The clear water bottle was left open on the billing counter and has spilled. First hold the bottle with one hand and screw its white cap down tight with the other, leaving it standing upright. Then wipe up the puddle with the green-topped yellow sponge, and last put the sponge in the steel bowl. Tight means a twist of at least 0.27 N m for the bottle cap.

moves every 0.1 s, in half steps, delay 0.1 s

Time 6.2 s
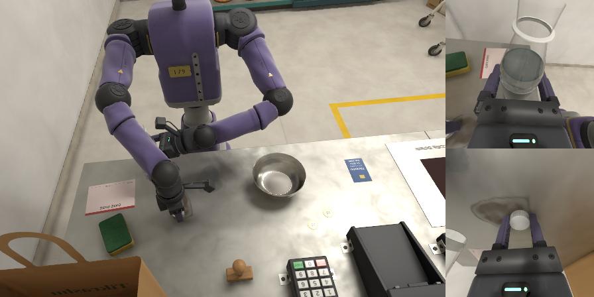C550 R458685353500600500532500405032e426613394 L433658388403525499499500600060e529636412

hold
R498478505
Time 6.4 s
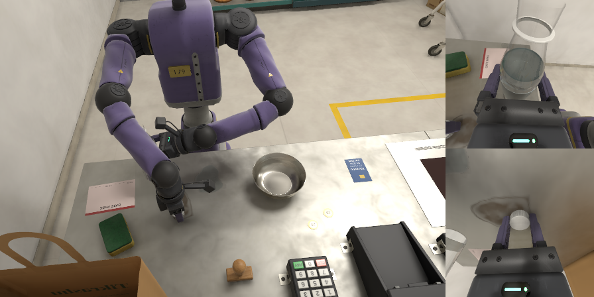C550 R458685353500600500532500405032e426613394 L433658388403526499499500600060e529636412

R498454507498496501500
R493432509500478500500
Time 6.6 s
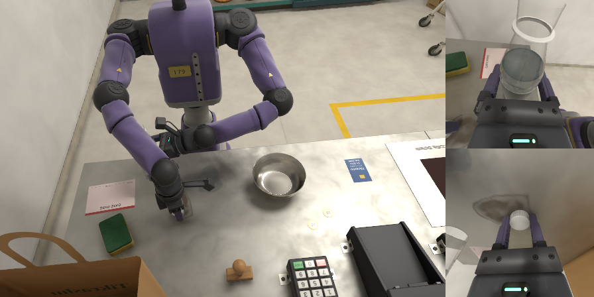C550 R458682353500600500532500405032e425612394 L433658388403525499499500600060e529636412

R486416513500458500500
R479416520500444500500
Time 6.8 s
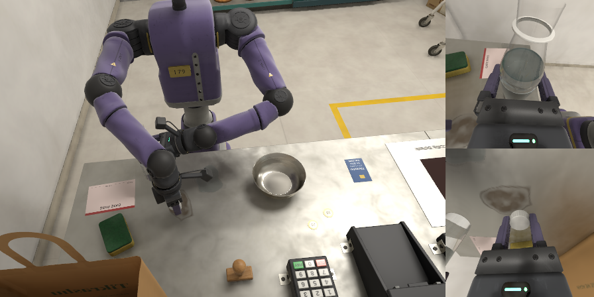C550 R457674354501600499543499410032e422607394 L433658388403525499499500600060e529636412

R478422527503436501500
R476428536503434501500
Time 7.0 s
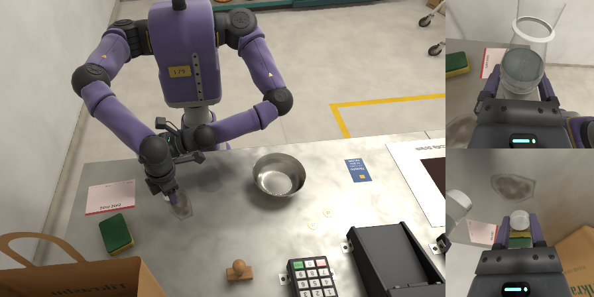C550 R454665356501600499563499422032e417600395 L433658388403526499499500600060e529636412

R473434545500432500500
R471438550500432500500
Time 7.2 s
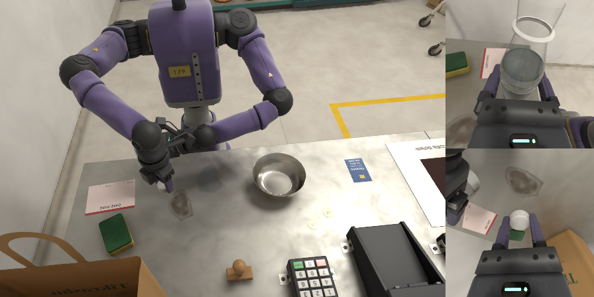C550 R452657360501600499580499441032e412595396 L433658388403526499499500600060e529636412

R472438552503432501500e460466525
R472438554503432501500
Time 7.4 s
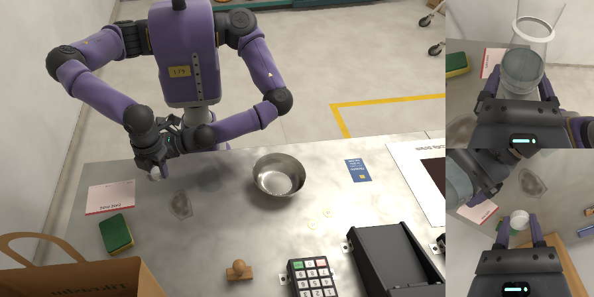C550 R448650366501600499593499464032e406591399 L433658389403526499499500600060e529636412

R473438556501432502500
R472440554501432502500
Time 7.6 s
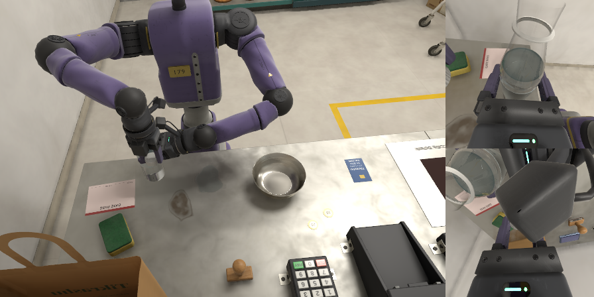C550 R445643371501600499599499489032e400587403 L433658388403526499499500600060e529636412

R474442552503432501500
R477446548503440501500
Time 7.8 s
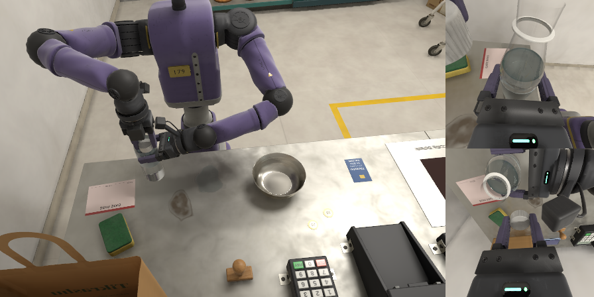C550 R442637377501600499599499515032e395585406 L433658389403526499499500600060e529636412

R480456541501450502500
R487476530501464502500
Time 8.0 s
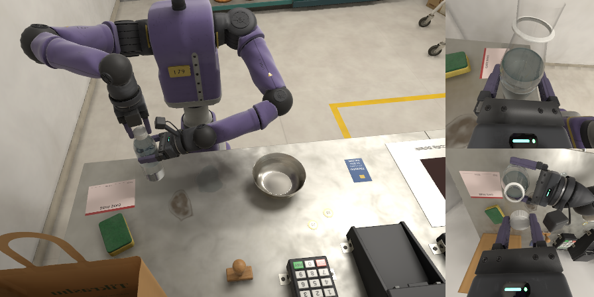C550 R439631382501600499593499536032e391584410 L433658389403526499499500600060e529636412

R494494519503476501500e494496506
R498502511
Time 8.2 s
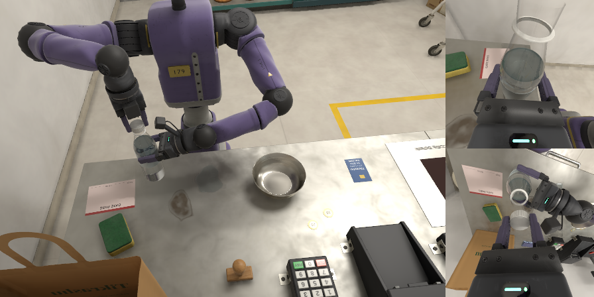C550 R438629384500600499588500547032e389584412 L432658389403526499499500600060e529636412

R500506506
hold
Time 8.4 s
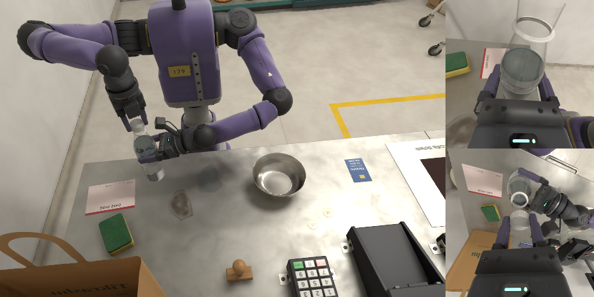C550 R438630385500600500587500550032e389583412 L433658388403526499499500600060e529636412

R501500502
hold
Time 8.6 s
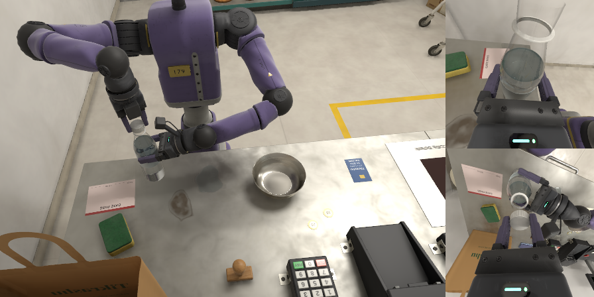C550 R438630385500600500587500550032e389583412 L432658388403526499499500600060e529636412

hold
hold
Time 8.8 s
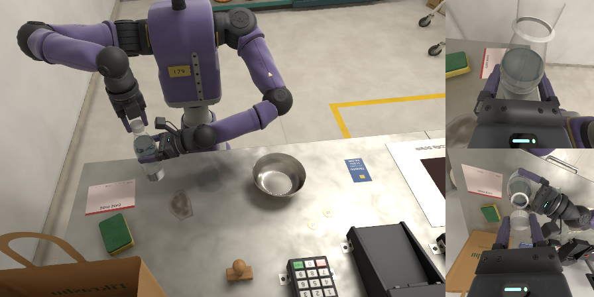C550 R438630385500600500587500549032e389583412 L432658388403526499499500600060e529636412

hold
R503500501
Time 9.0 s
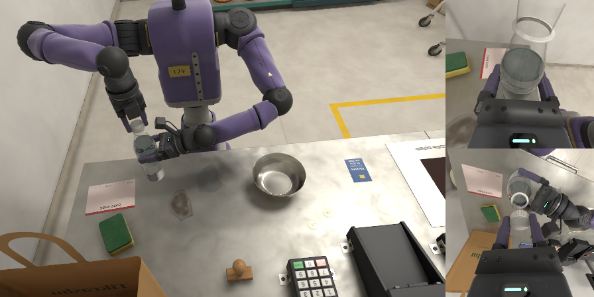C550 R438630385500600500587500549032e389583412 L432658388403526499499500600060e529636412

hold
hold
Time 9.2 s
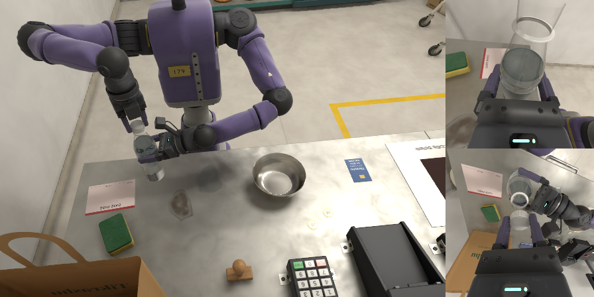C550 R438630385500600500587500549032e389583412 L432658388403526499499500600060e529636412

R503498503
hold
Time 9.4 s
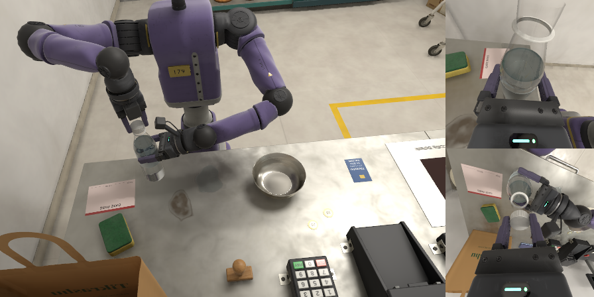C550 R438630385500600500587500549032e389583412 L432658388403526499499500600060e529636412

hold
hold
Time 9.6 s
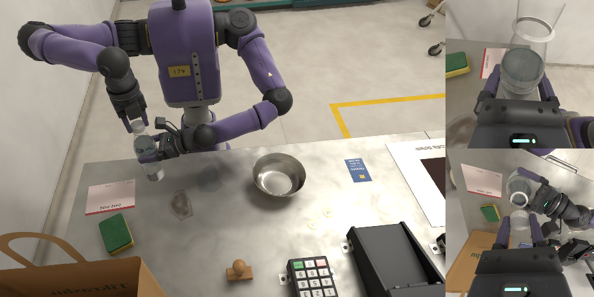C550 R438630385500600500587500549032e389583412 L433658388403526499499500600060e529636412

hold
hold
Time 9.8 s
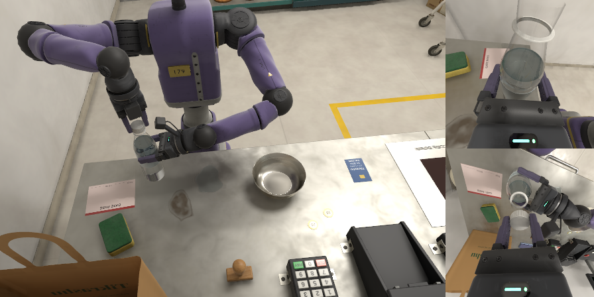C550 R438630385500600500587500549032e389583412 L432658388403526499499500600060e529636412

hold
hold
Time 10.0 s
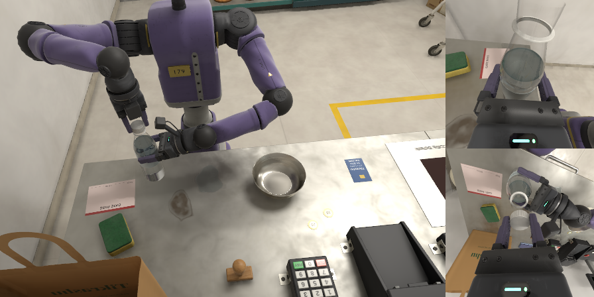C550 R438630385500600500587500549032e389583412 L432658388403526499499500600060e529636412

R496500514
R492502524
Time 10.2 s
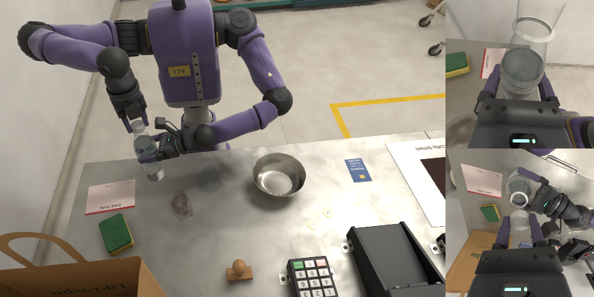C550 R438630385500600500587500549032e389583412 L433658388403526499499500600060e529636412

R492508524
R494514519500498500500
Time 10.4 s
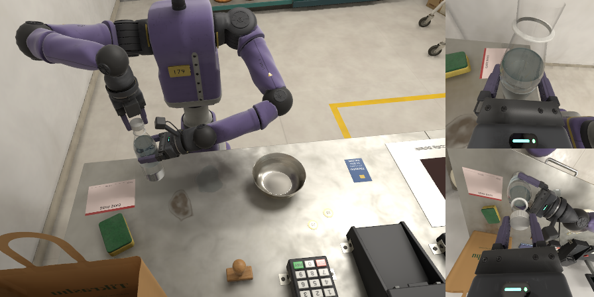C550 R437631388500600500587500549032e387584413 L432658388403526499499500600060e529636412

R497516510
R499516504
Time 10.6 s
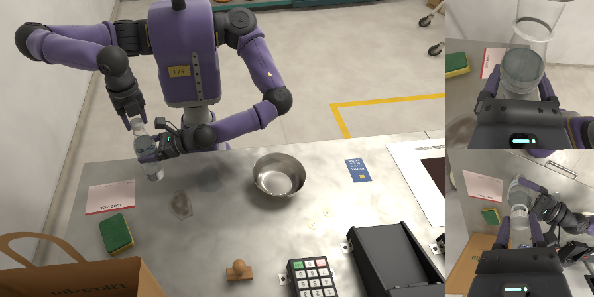C550 R436633389500600500587500550032e386585414 L432658389403526499499500600060e529636412

R501514504
R501510504
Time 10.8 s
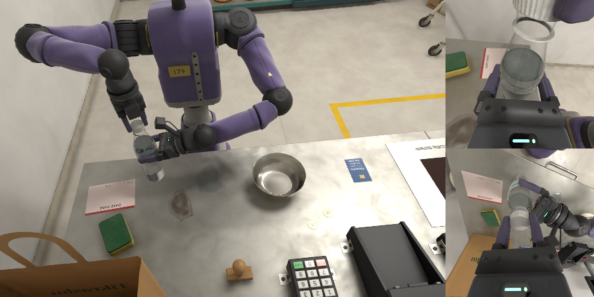C550 R436635389500600500587500550032e385585414 L432658388403526499499500600060e529636412

hold
R501502504
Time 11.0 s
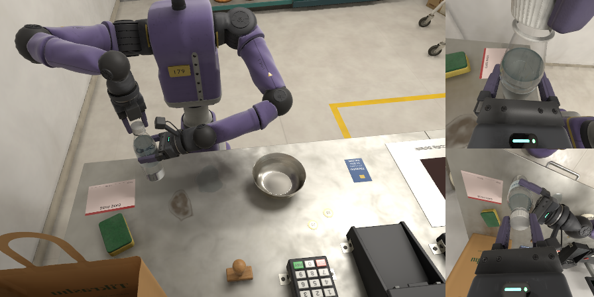C550 R436635389500600499587500550032e385586414 L432658389403526499499500600060e529636412

hold
hold
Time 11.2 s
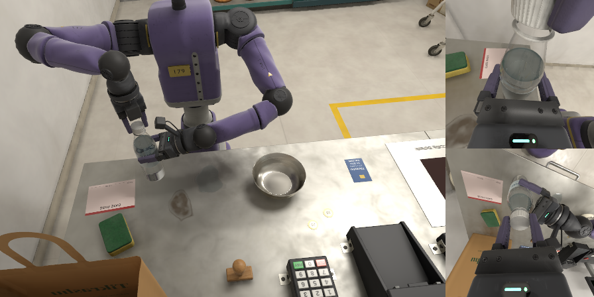C550 R436635389500600499587500550032e385586414 L432658389403526499499500600060e529636412

R503502503502524499500
R503502503502550499500
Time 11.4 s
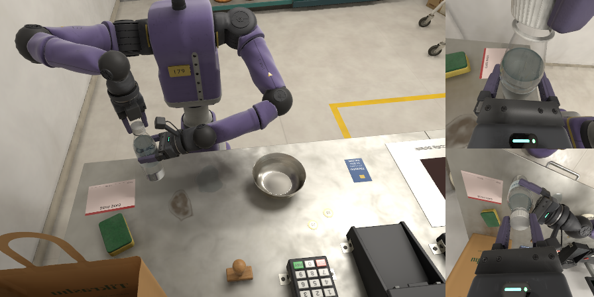C550 R436635389500600499588500548032e385586414 L432658389403526499499500600060e529636412

R501502504500574500500e504492501
R501502504499592498500 L501498502
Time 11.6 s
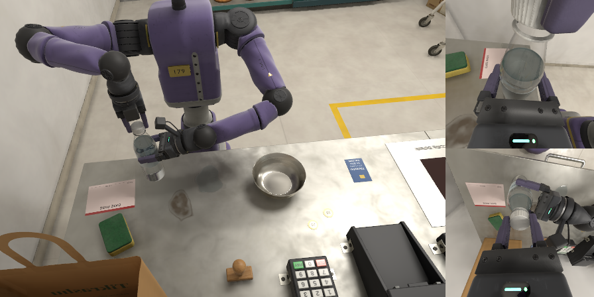C550 R436636389500600500597500526032e385586413 L432658389403525499499500600060e529636412

R501502504500598500500
R501502504500600500500e507486502
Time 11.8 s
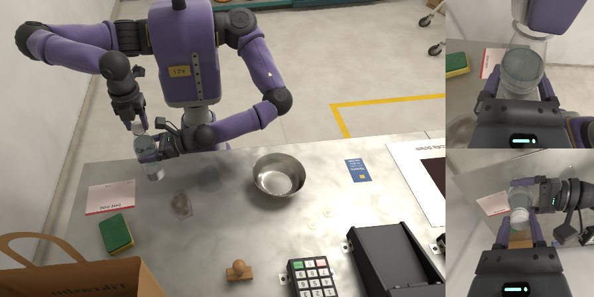C550 R436636389500600499599499490032e386584414 L432658389403526499499500600060e529636412

R501502504500600500500
R501502504500600500500
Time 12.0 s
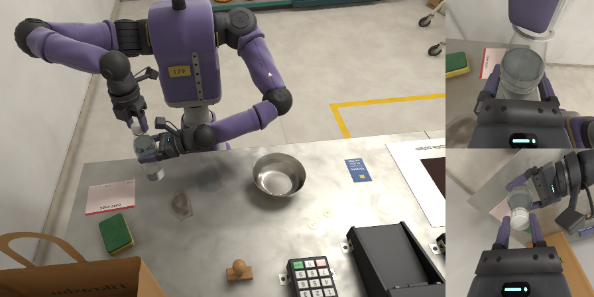C550 R436636389501600499588499453032e386583415 L432658389403526499499500600060e529636412

R499502504500600500500e509486501
R499502504502600499500
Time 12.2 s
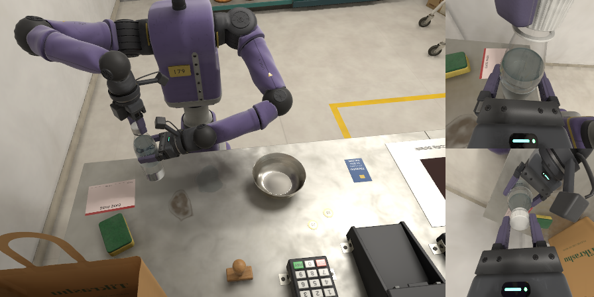C550 R436636389501600499564499424032e386582415 L432658389403525499499500600060e529636412

R499502504503600501500
R501502504503600501500e513484500
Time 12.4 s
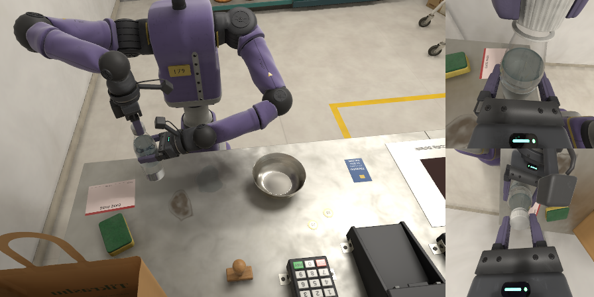C550 R436636389502600499531498405032e387580416 L432658389403526499499500600060e529636412

R499502504503600501500
R499502504503600501500
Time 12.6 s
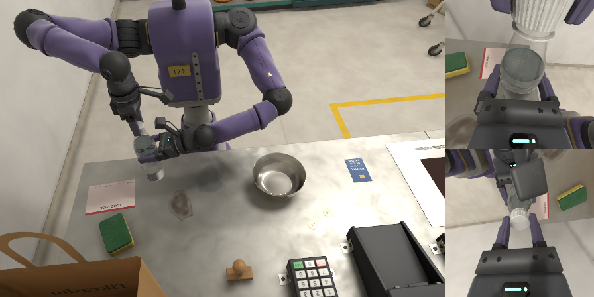C550 R437636389501600499493499400032e387579416 L433658389403525499500500600060e529636412

R499502504503600501500e507498495
R500502506503600501500
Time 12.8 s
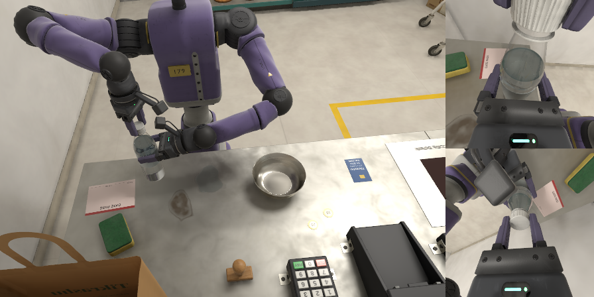C550 R436636389501600499457499410032e388577417 L432658389403526499499500600060e529636412

R500502506503600501500e504504492
R502502506502600499500
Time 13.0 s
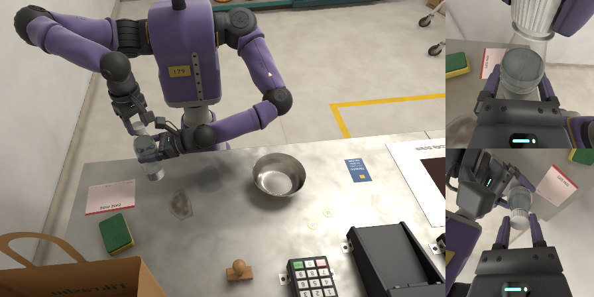C550 R436636389500600499426499433032e388577417 L432658389403526499500501600060e529636412

R501502504502600499500e504506492
R501502504502600499500
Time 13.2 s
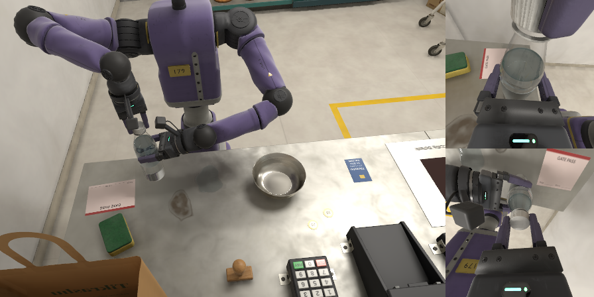C550 R436636389500600499406500465032e388577417 L433658389403525499500501600060e529636412

R499502504502600499500e504504494
R499502504502600499500
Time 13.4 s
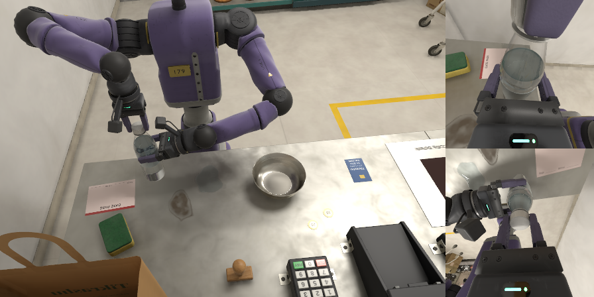C550 R436636389500600499400500503032e388577417 L433658389403525499500500600060e529636412

R499502504503602501500
R502502506503600501500e504504492
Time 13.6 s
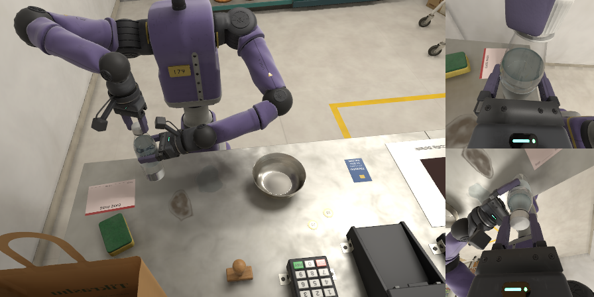C550 R436636389501600499408501540032e388577417 L433658389403526499499500600060e529636412

R502502506503600501500
R499502504502598499500e504504494
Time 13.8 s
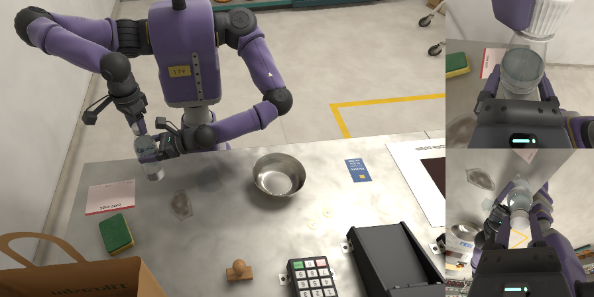C550 R436636389500600499430501571032e388577417 L433658389403525500500500600060e529636412

R499502504502582499500
R500502506503564501500e504504492
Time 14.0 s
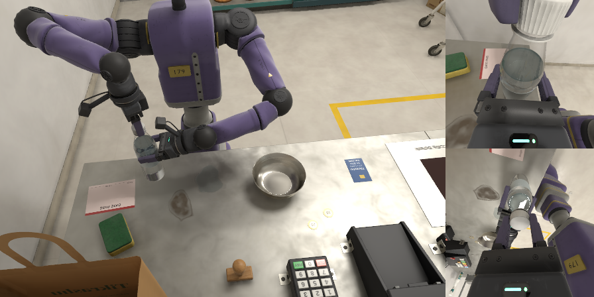C550 R436636389501600499458501591033e388577417 L433658389403525501501501600060e529636412

R502500506501538502500
hold
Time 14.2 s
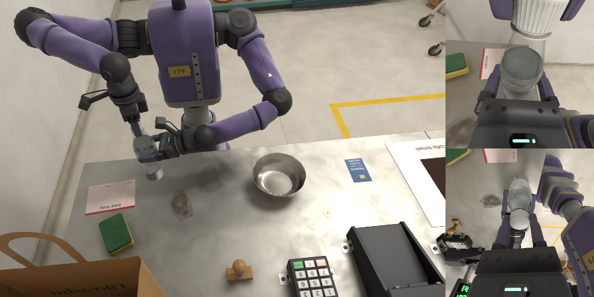C550 R436636389500600499475500597033e388578417 L433658389403525501501501600059e529636412

hold
hold
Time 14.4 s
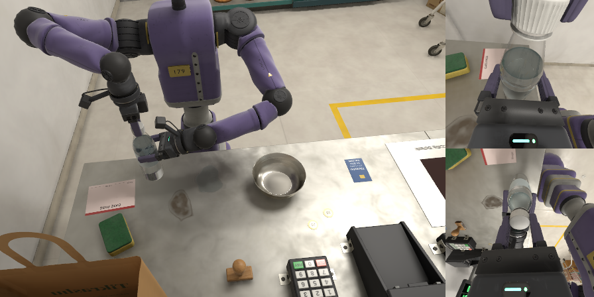C550 R436636389500600499477501597033e388578416 L433658389403525501501501600059e529636412

R503500503502504499535 L502500499502496499510
hold
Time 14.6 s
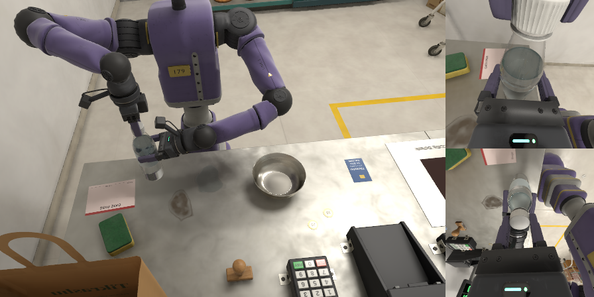C550 R436636389500600499478500598033e388578416 L432658389403525500500500600059e529636412

R501500504
hold
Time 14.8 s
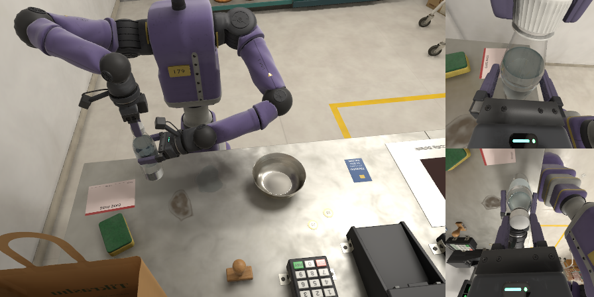C550 R436636389500600500479500598041e388578416 L433658388403526499499500600068e529636412

hold
hold
